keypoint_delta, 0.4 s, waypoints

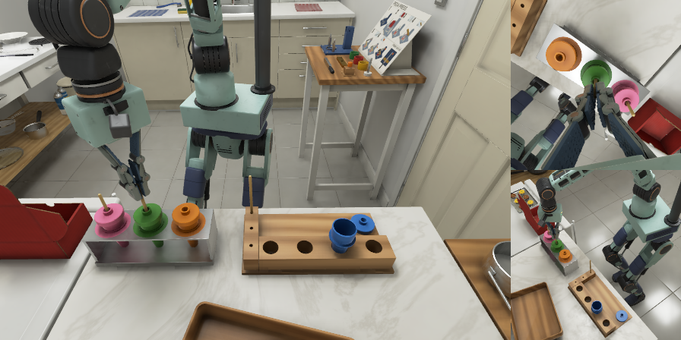R -224 346 379, -1 100 -1, -64 -1 -77, 4. Camera 533, -1 63 77, 100 2 0

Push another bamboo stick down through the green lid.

R500508500497501496503501503
